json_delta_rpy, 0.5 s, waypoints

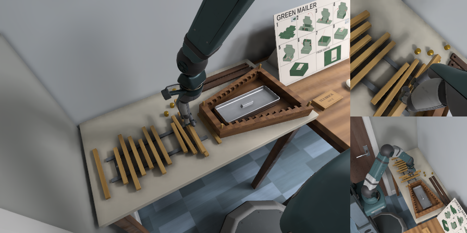R 467 167 76, -55 9 -83, 82 -9 -56, 0, tips 29 60 111, 20 42 64, 5 43 115. Base. Camera 142 357 594, 58 -25 -78, -49 -87 -9

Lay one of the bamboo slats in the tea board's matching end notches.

{"arm": {"position": {"x": -5.2, "y": -108.3, "z": 15.5}, "rotation": {"roll": -0.8, "pitch": -0.2, "yaw": 1.3}, "thumb": {"thumb_x": -3.7, "thumb_y": 2.5, "thumb_z": -1.3}, "index": {"index_x": -0.1, "index_y": -0.7, "index_z": -0.2}, "middle": {"middle_x": 0.3, "middle_y": -1.3, "middle_z": -0.7}}, "base": {"forward": -0.1, "left": 0.0, "turn_left": 0.0}}
